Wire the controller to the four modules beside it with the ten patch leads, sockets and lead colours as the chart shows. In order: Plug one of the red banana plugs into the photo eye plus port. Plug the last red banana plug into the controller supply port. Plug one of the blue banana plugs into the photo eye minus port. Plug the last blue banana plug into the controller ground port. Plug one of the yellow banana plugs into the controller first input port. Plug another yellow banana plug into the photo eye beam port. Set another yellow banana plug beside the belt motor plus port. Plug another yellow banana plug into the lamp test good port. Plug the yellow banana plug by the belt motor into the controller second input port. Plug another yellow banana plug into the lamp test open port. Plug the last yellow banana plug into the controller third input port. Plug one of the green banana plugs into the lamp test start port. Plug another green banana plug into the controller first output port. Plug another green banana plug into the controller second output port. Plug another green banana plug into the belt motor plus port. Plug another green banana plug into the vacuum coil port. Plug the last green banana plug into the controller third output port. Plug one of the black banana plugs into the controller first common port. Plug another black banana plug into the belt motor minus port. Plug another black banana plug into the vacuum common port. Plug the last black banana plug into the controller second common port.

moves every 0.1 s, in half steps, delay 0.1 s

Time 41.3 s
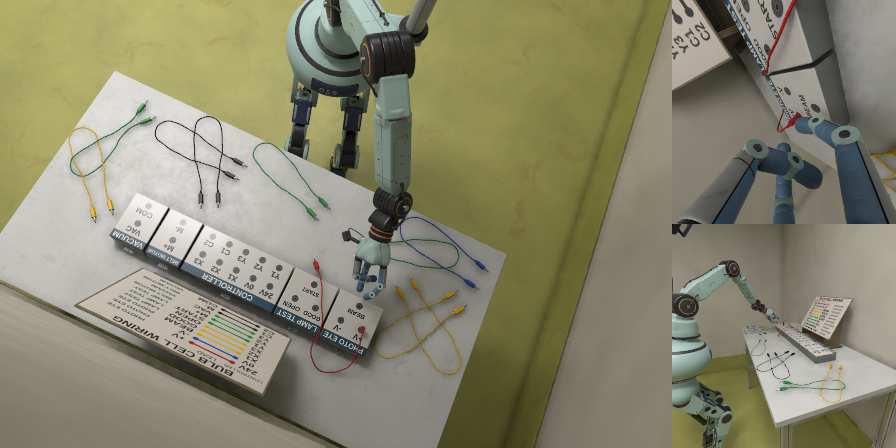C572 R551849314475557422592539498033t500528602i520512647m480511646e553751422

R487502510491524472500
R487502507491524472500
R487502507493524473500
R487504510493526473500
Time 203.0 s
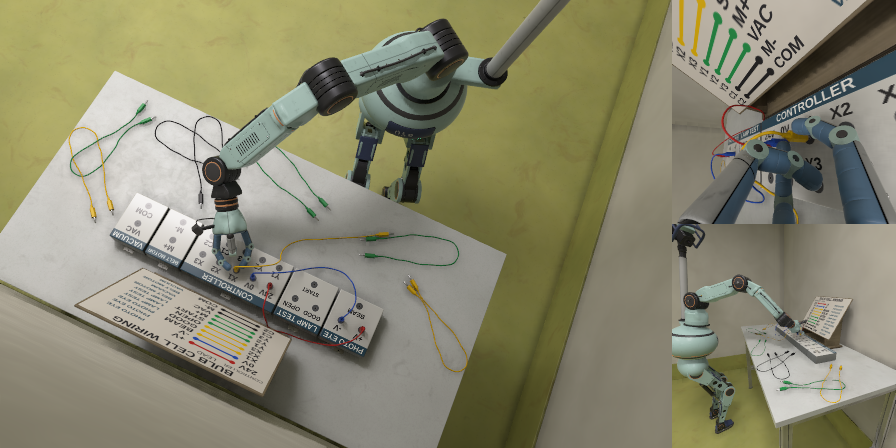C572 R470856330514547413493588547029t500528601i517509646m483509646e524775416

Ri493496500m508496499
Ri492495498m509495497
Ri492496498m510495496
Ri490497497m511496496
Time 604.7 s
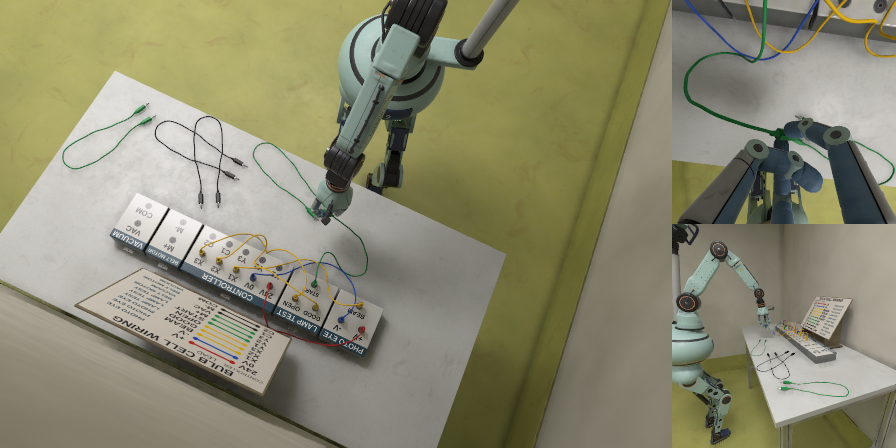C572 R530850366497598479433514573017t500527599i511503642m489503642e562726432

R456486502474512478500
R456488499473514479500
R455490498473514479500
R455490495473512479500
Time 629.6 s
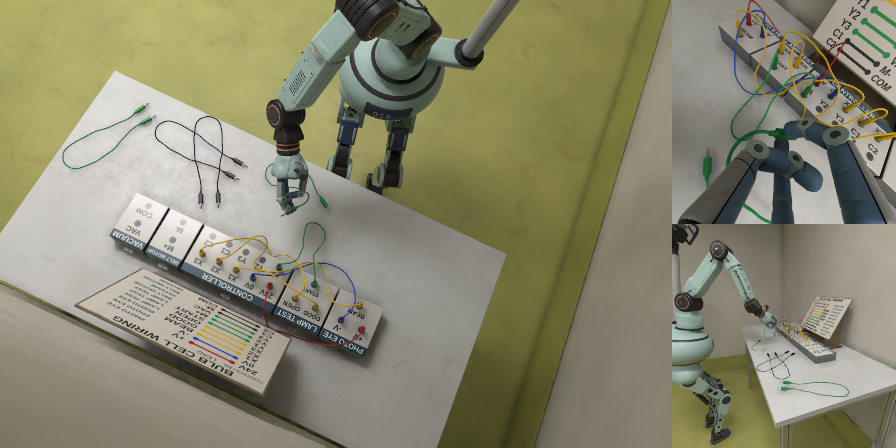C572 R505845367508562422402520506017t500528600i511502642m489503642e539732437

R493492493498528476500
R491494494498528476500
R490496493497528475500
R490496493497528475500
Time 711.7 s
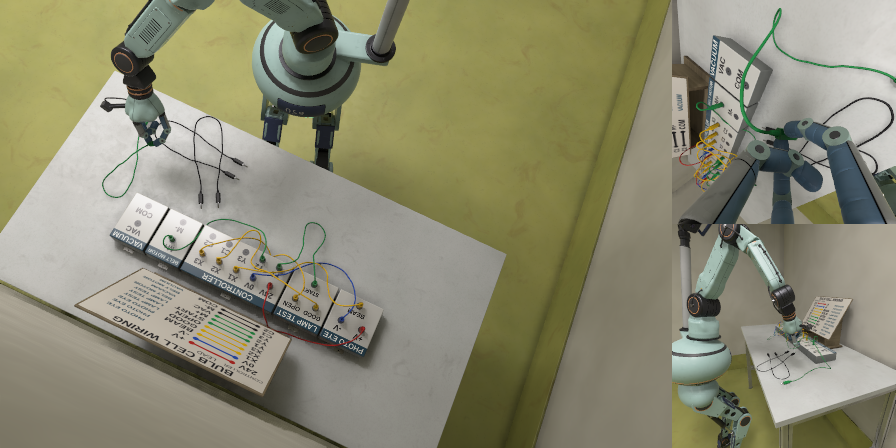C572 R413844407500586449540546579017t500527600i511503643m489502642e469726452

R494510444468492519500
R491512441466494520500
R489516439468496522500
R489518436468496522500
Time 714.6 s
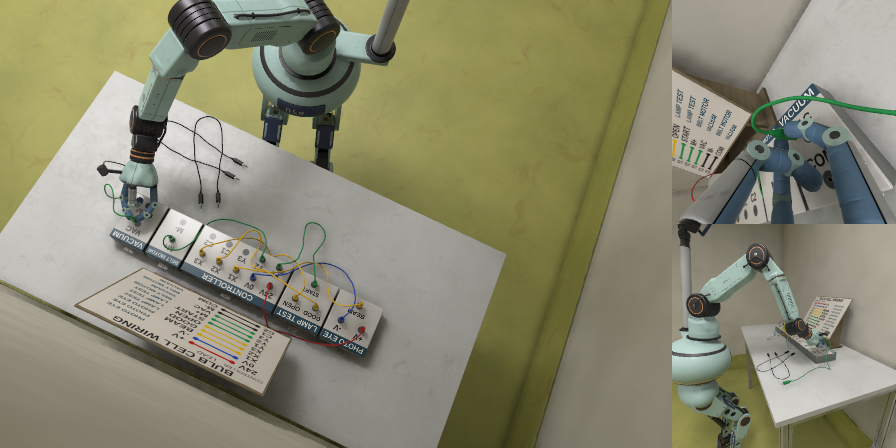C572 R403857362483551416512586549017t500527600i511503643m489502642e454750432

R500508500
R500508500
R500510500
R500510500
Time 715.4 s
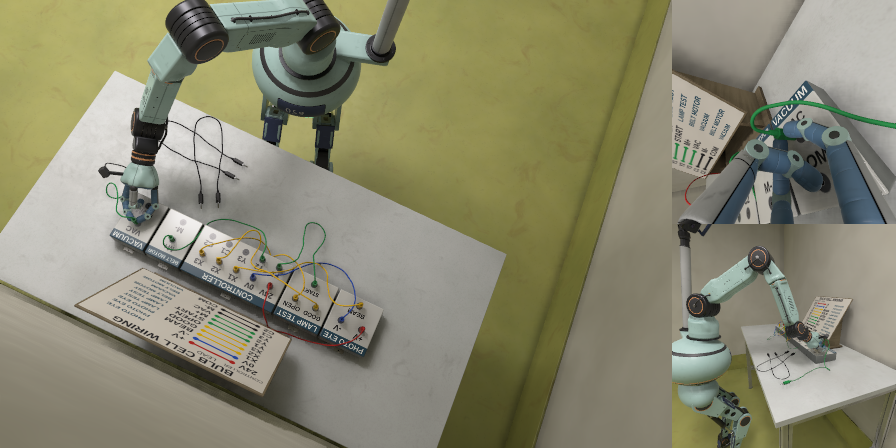C572 R403860362483551415512586549017t500527600i510502643m489501642e452753432

hold
R501504499501500501500
R503506500
R503510500
R500512500
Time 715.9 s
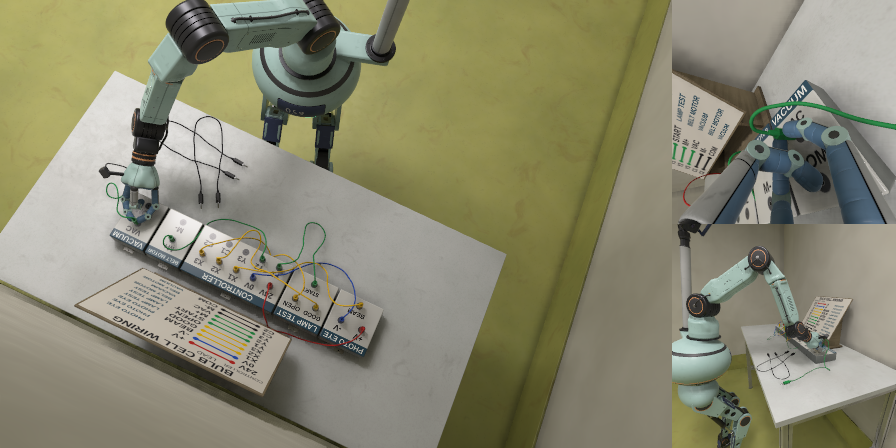C572 R403861362483551416512586550017t500527600i511501642m489501642e452753431

R499510499
hold
hold
Rt500501502i506504500m496503499
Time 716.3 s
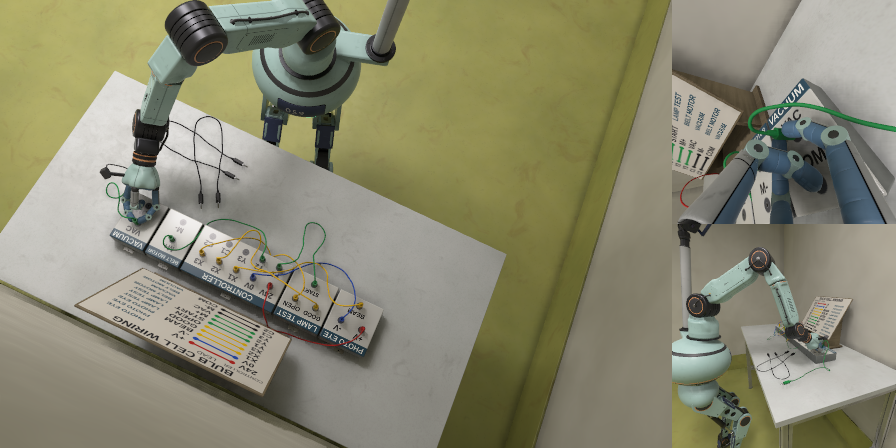C572 R403862362483551416512586550017t500527600i510500642m489500641e452754431

Ri506504499m494504499
Rt500500499i506504499
R500500500499498501500i508505501m493505500
Ri505505504m496505504
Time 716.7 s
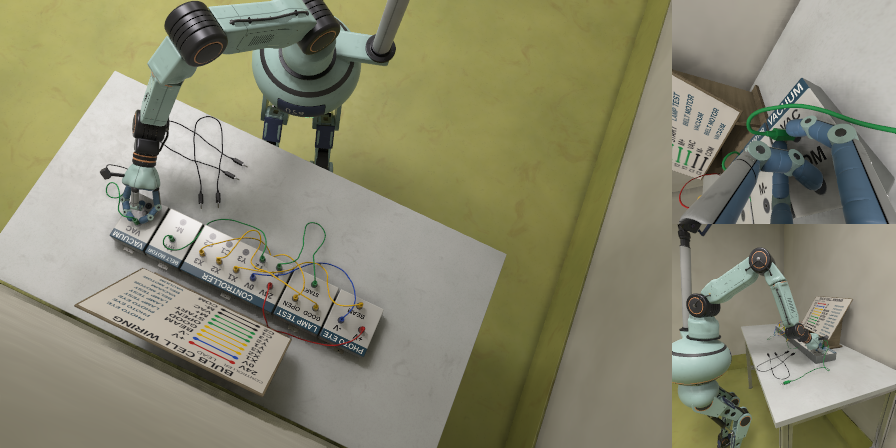C572 R403862362483551416512586550024t500528601i515503641m484503640e452754431

R500500500500500500500i500503503m501503503
Ri496502502m504501502
Rt500500501i497501502m503501502
Ri499501502m501502502
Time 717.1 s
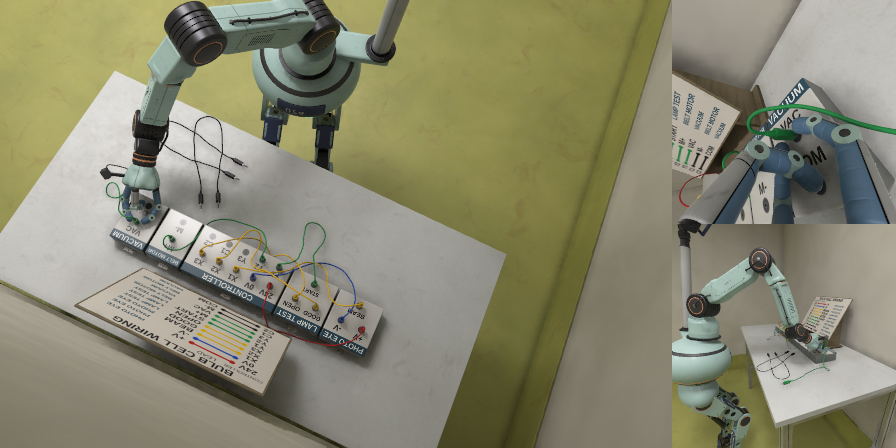C572 R403862362483551415511586550028t500528599i518508644m483508643e452754431

Rt500500502i500501502m500502503
Rt500501502
Rm500500501
R500494500
R500472500496500501500
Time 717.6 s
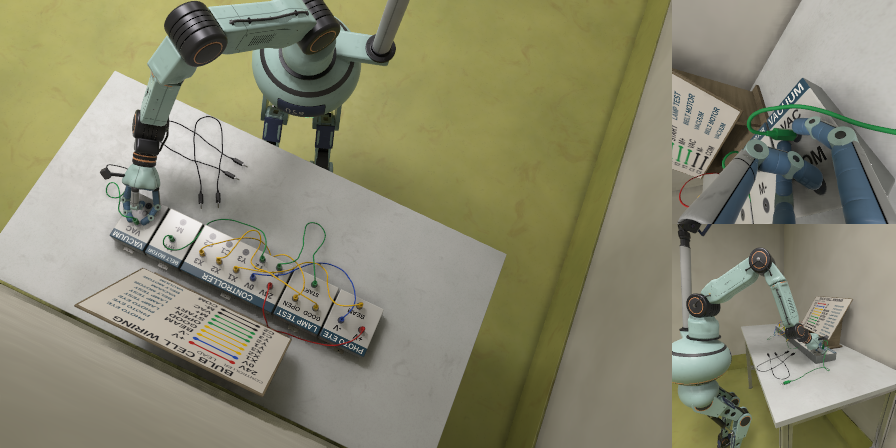C572 R403862362483551415511586550029t500529602i517510647m483510647e452754431

R499454499493500502500
R499466499
R499488499499500501500
R500498500499500501500
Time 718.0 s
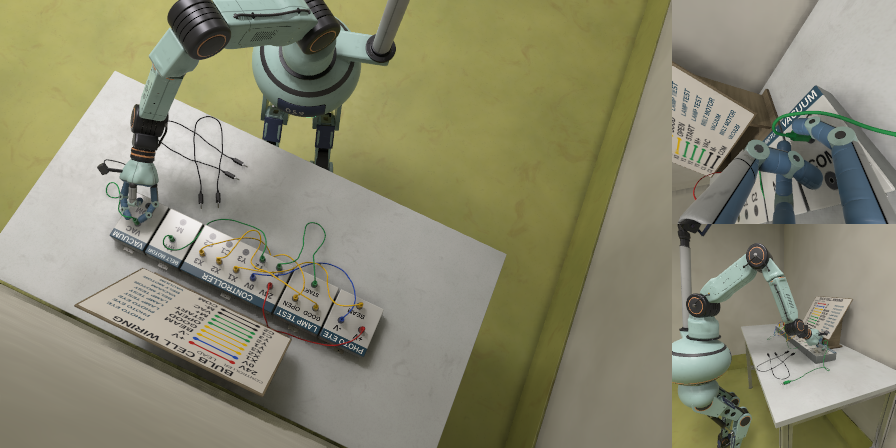C572 R403855362483548414510588547029t500529602i517510647m483510647e454750433

hold
R500500500
Ri494496501m506496501
Ri492496499m507496499
Ri491495498m509495498
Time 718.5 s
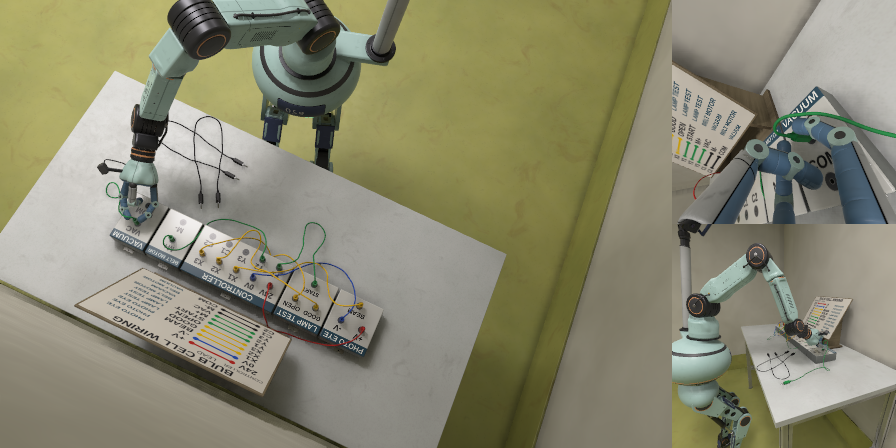C572 R403855362483547414510588546027t500529602i516509647m484509647e454750433

Ri491495497m509495497
hold
Ri490494496m510495496
Ri488494494m511495495
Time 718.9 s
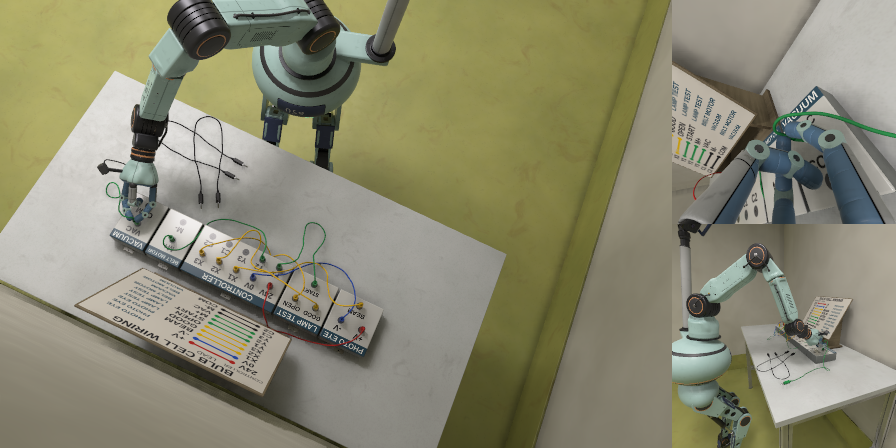C572 R403855362483547414510588546017t500529602i509504647m491505647e454750433

Rt500499498i486494492
Ri485496492
Rt500499498i485497492
Ri484498491
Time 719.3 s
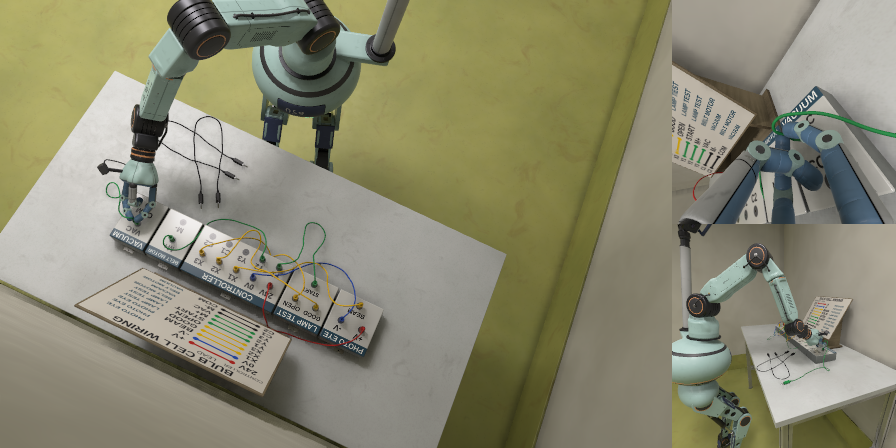C572 R403855362483548414510588546014t500528600i507503646m491503647e454750433

hold
hold
R500510500
R500520500
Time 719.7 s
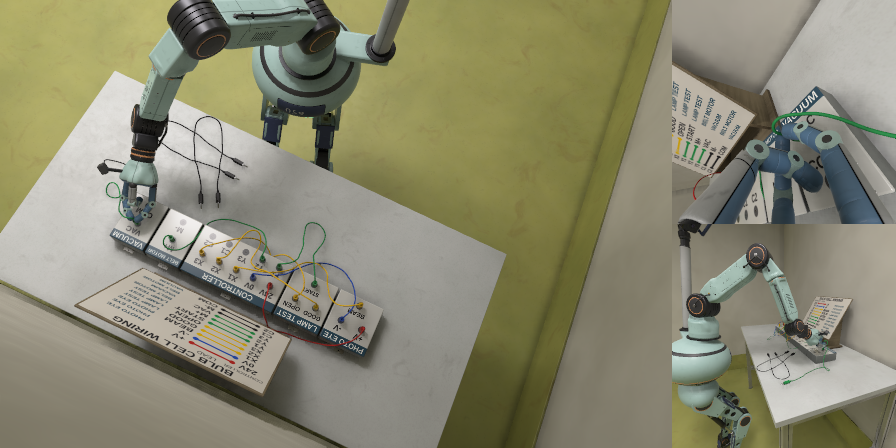C572 R403855362483547414510588546013t500528599i506502645m490504647e454750433

R500524500
R500524500t500501501i498506500
R500526500t500500499i498512502
R501526499i500513504
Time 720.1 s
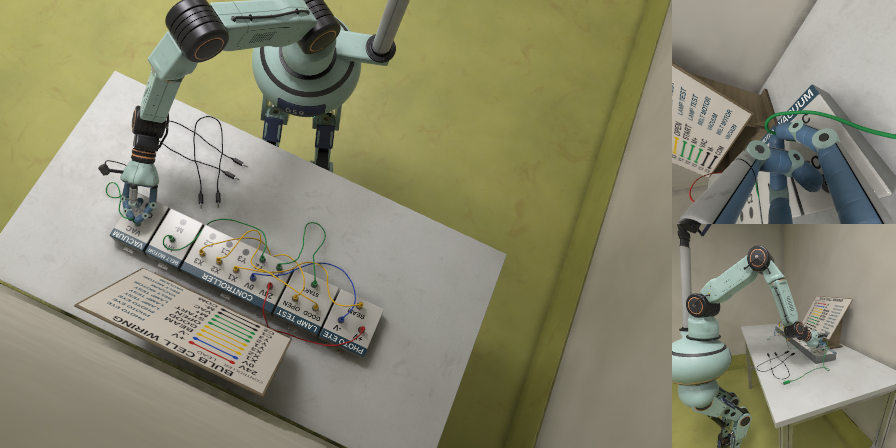C572 R403858362483547413510588546015t500528600i505496642m489495645e452753432

R500522500i500513505
R501522501i499512504
Rt500500501
hold
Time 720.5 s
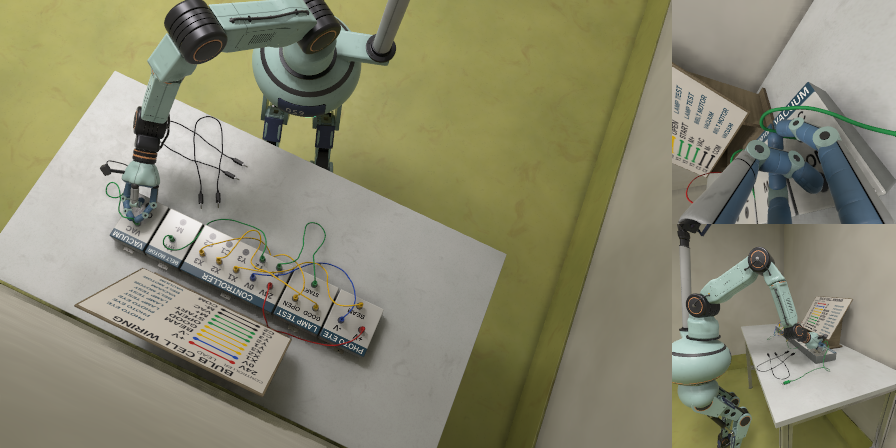C572 R403860363482547413510589546016t500528599i508495644m492494644e451754432

hold
R499492496
R497476494
R497480494t500501502i493506499
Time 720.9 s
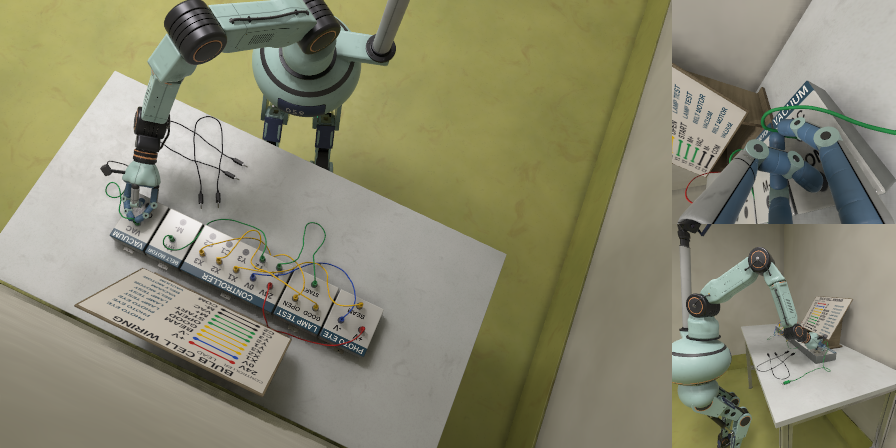C572 R403859363483547413510588546014t500528600i509498645m492497645e452753432

Rt500500499i489501495
Ri485497492
hold
Ri502505499m494504500
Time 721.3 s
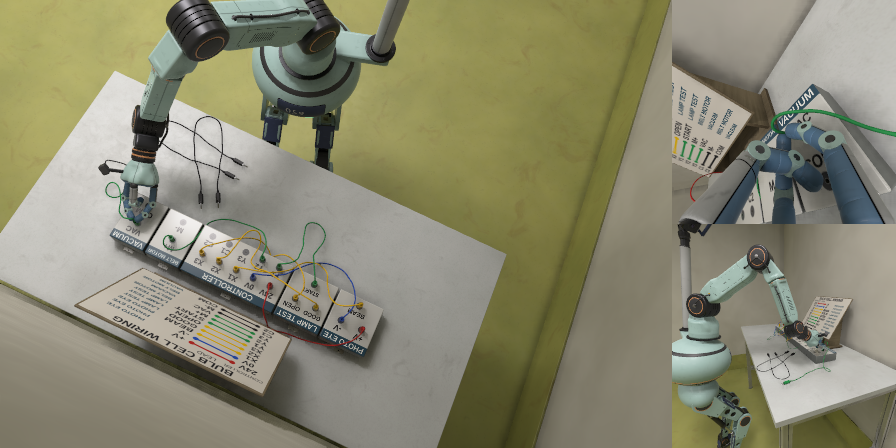C572 R403857362483548414510588546015t500528599i508506646m492504647e453752432

Rt500500501i505506500
Ri505505499m494504499
Ri507503499m494504499
Rt500500502i508501499m493504500
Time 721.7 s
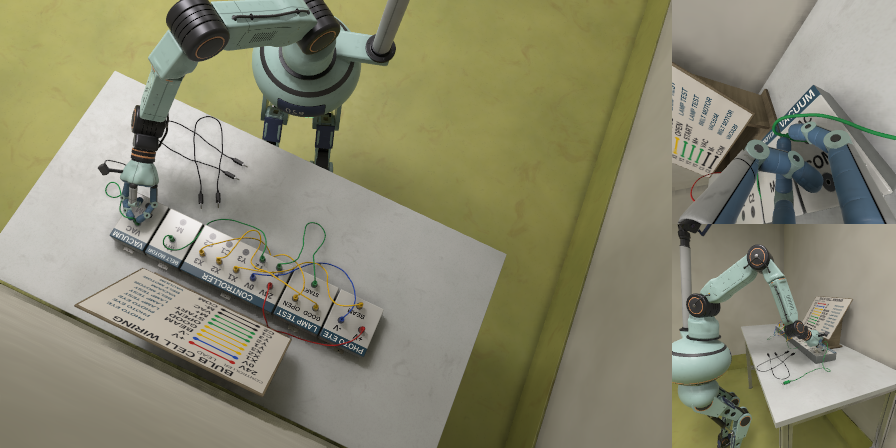C572 R403857362483547414510588546022t500528599i510510645m487507646e453751432

Ri509502502
Rt500501502i506501502
hold
hold
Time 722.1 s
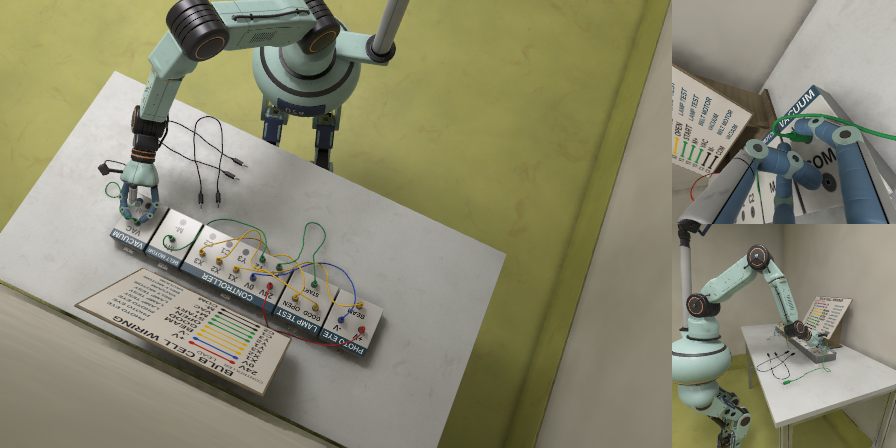C572 R403857362483547414510588546033t500528602i519512646m481511646e453752432

hold
R506484528
R512470554501500499500
R514464566510500496500
R511464566518500493500
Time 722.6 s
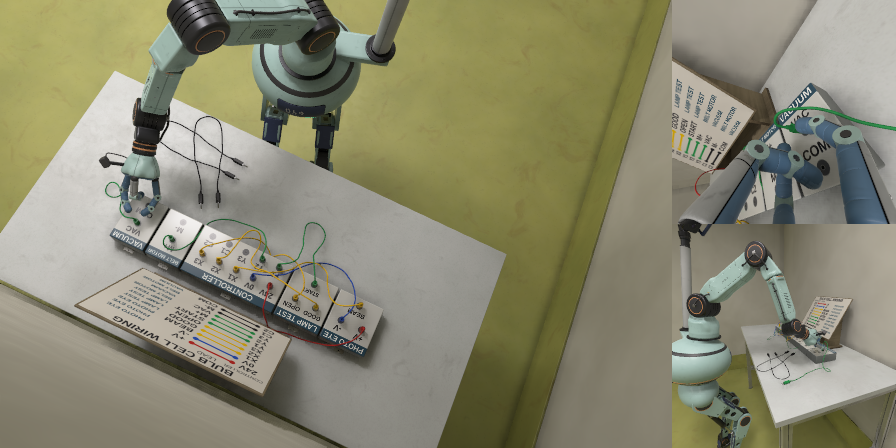C572 R404854368483548414510588547034t500529602i520512646m480511646e454747436

R506476562527500490500
R502492558534500488500
R496500555537500485500
R492504554538502487500
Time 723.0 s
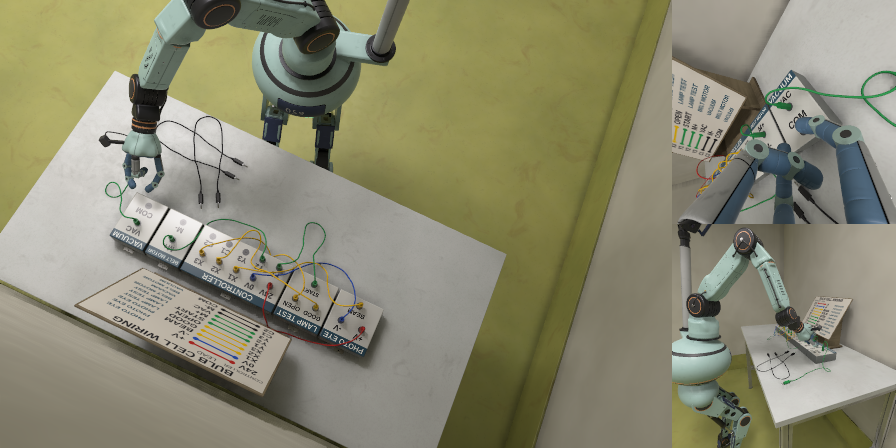C572 R406849382486564424516577562034t500529602i520512646m480511647e460737443

R492508551538502487500
R494506550537502488500
R492508548537502488500
R492508545538502490500
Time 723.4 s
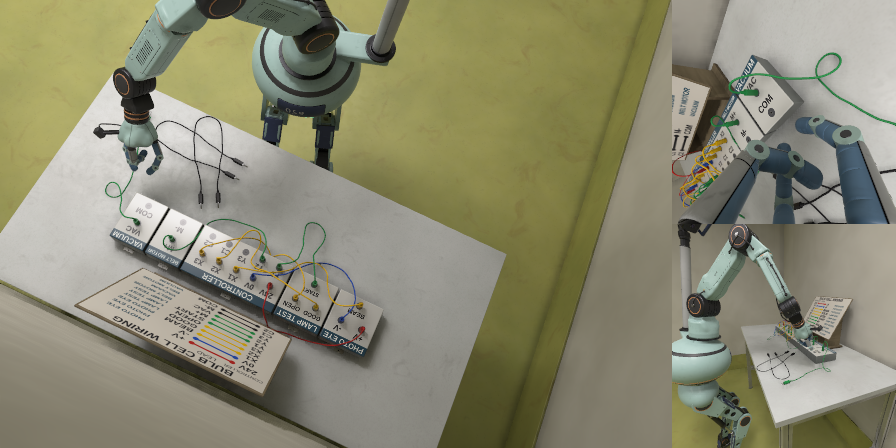C572 R405851394493583444524556579034t500529602i520512646m480511647e463733446

R492508545539502488500
R492510545539502488500
R492512545538502490500
R492512543538502490500
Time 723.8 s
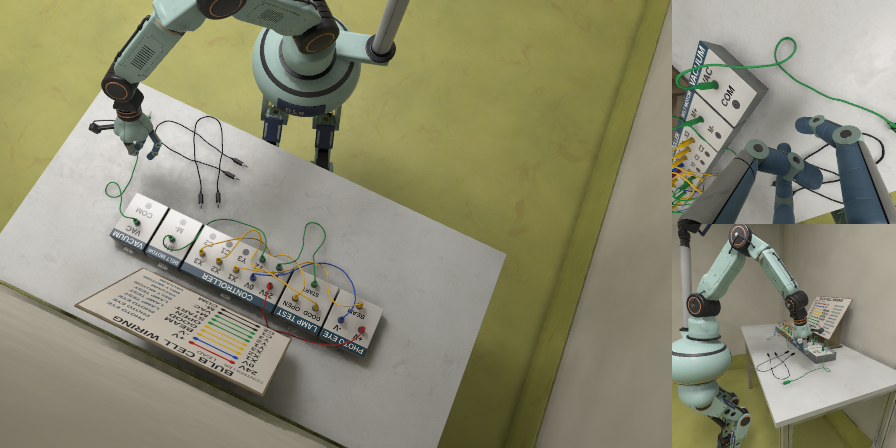C572 R404853405500595469529530591034t500529602i520512646m480511647e463734445

R492510543538502490500
R492510545538504490500
R492512545538504490500
R492514545538502490500
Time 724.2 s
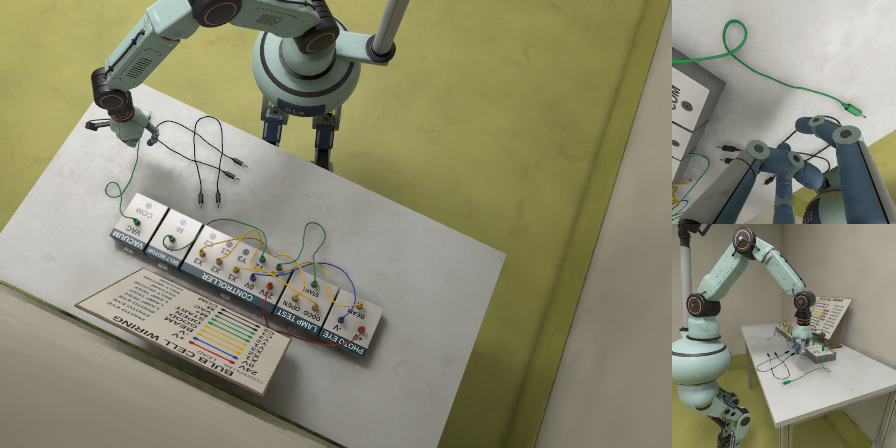C572 R403856415507600496532502595034t500529602i520512646m480511647e460737443

R492514545538502492500
R493516547538502492500
R492516548539502491500
R492518548538502490500
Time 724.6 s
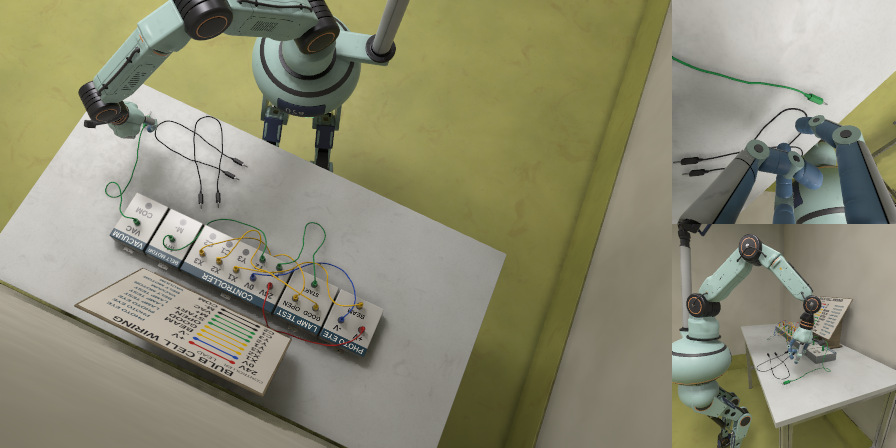C572 R401859427515596523533473590034t500529602i520512646m480511647e454744439

R494524550537502491500
R495532545535502492500
R496540527524500495500
R499544507510500498500
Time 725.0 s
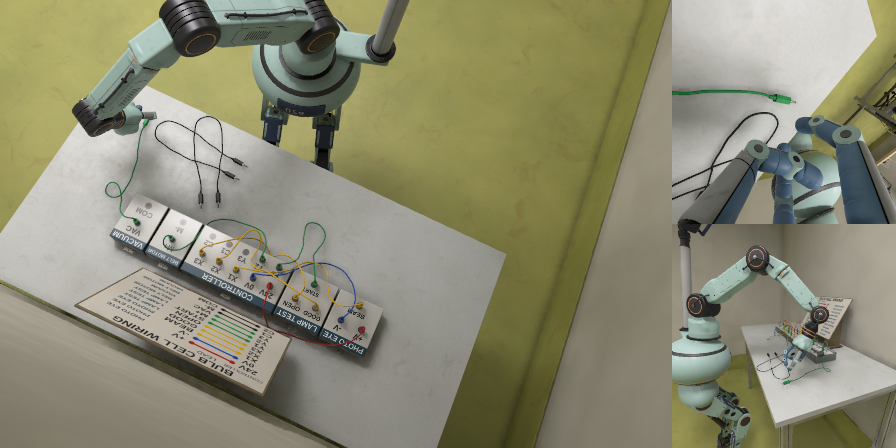C572 R400864438522585548532448579034t500529602i520512646m480511647e448755436

R501528501
R501510501501500501500
R500500500
hold
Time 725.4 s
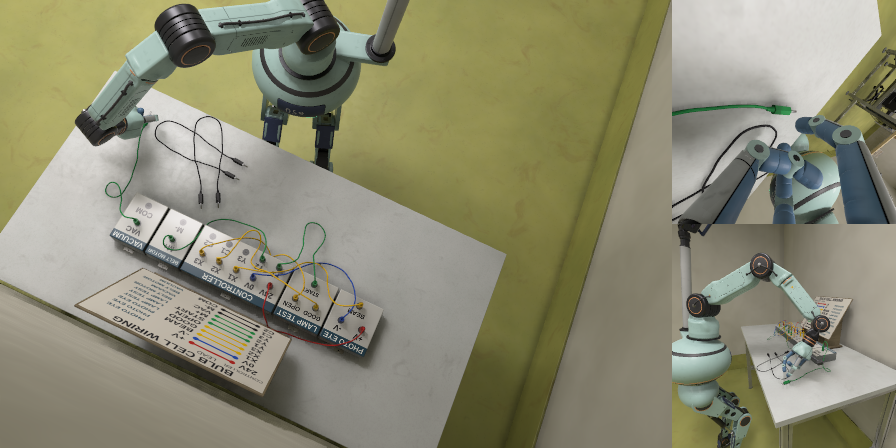C572 R400869439522583552532444576034t500529602i520512646m480511647e445761434

R499504499500498500500
R493522504500488500500
R487540507500480500500
R492544506500484500500
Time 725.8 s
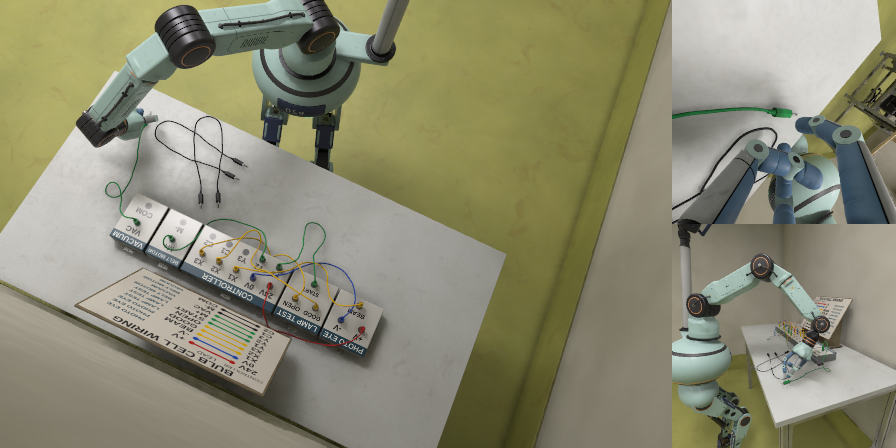C572 R399873440519582553527443578034t500529602i520512646m480511647e444763433

R497534503
R500520500
hold
R500500500
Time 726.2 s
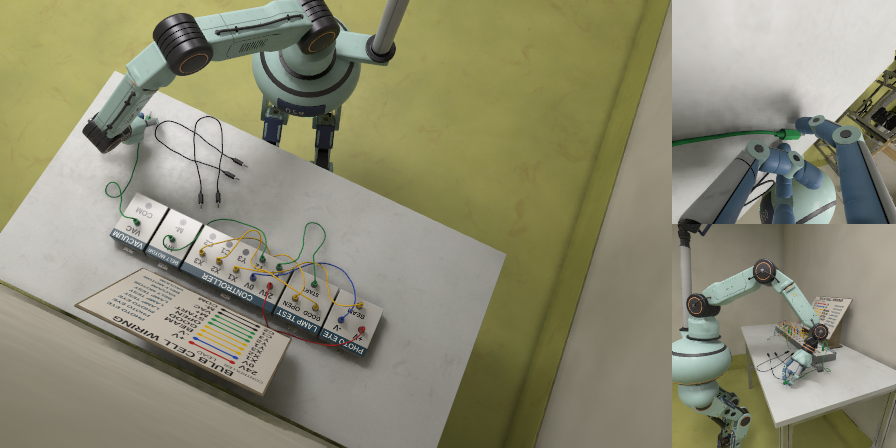C572 R398879440517582554523443579034t500529602i520512646m480511647e443766432

hold
Ri494496501m507496500
Ri488493494m513492493
Ri487492493m513492493
Ri487492492m513493492
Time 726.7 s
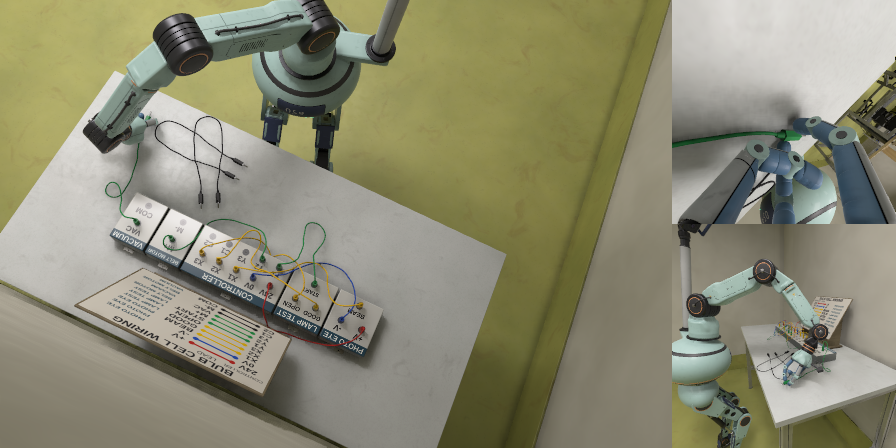C572 R398879440517582554524443579021t500529602i512507644m489506643e443766432

Ri487493492m513494492
Ri487495492m514496492
Rm513498492
Rt500499498
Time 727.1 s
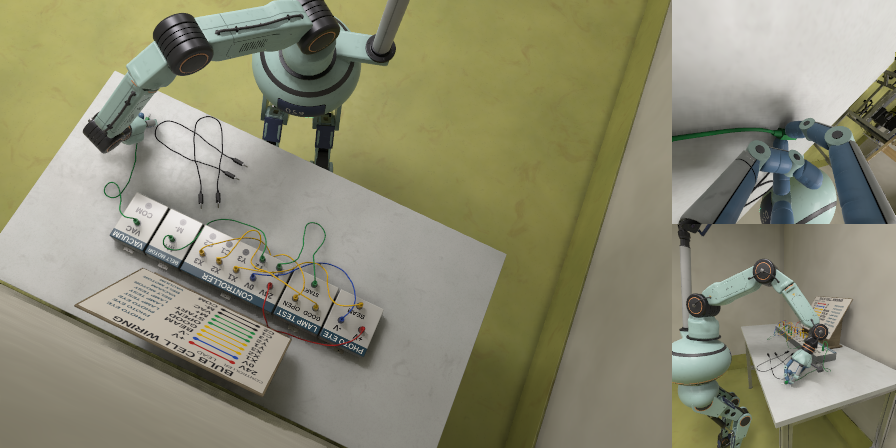C572 R398879440517582554524443579019t500529602i511504642m489502642e443766432

Rm513500493
Rt500499498
hold
hold
R500486500
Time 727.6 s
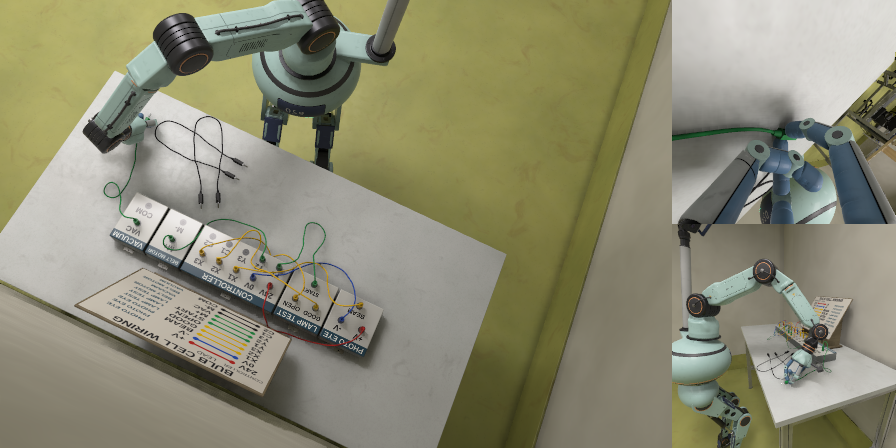C572 R398879440516582554524443579018t500528600i511504642m489502642e443766432

R500470500
R500458500
R500450500
R500448500
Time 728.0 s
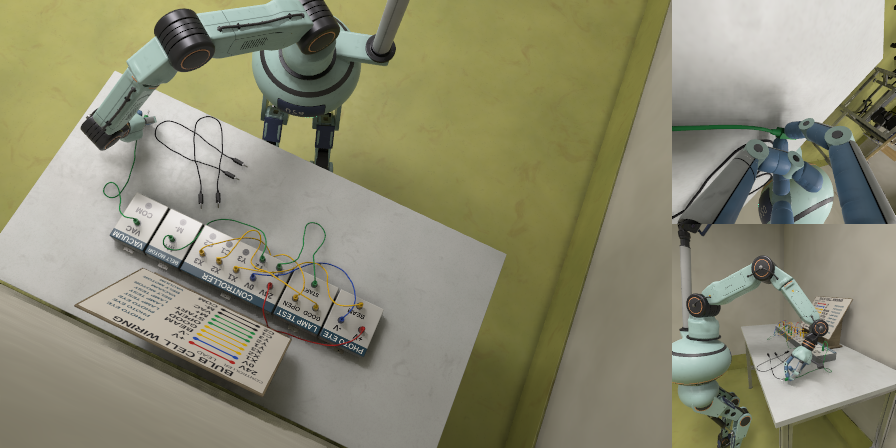C572 R398873440516583554524444579018t500527600i511503641m489502642e445762433

R500454500
R500472500
hold
hold
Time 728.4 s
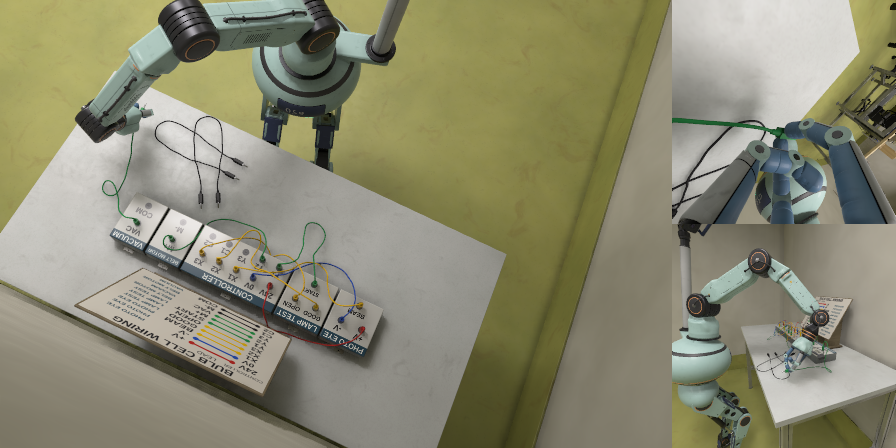C572 R398864440516583554524444579017t500528599i511503641m489502642e448756435

hold
R513478493493498499500
R528454483484496499500
R541438473477494500500
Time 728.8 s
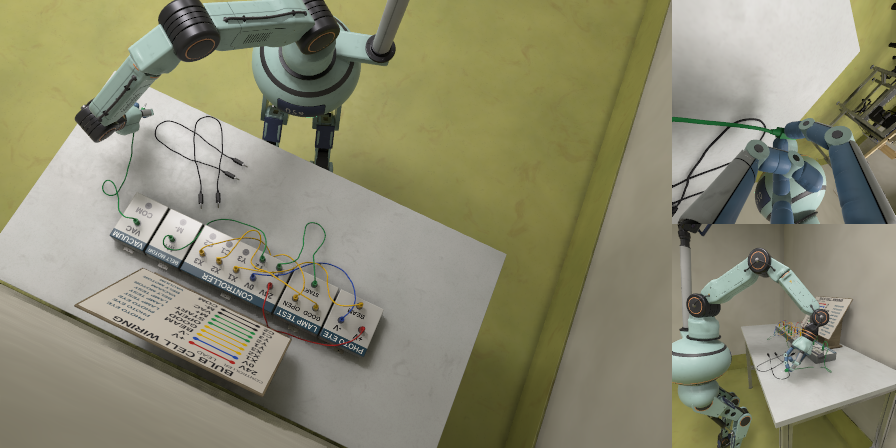C572 R399862440517584552523445580018t500528599i511503641m489502642e449754435

R550430465472492500500
R556428460466492500500
R562432457465490499500
R563438453465490499500
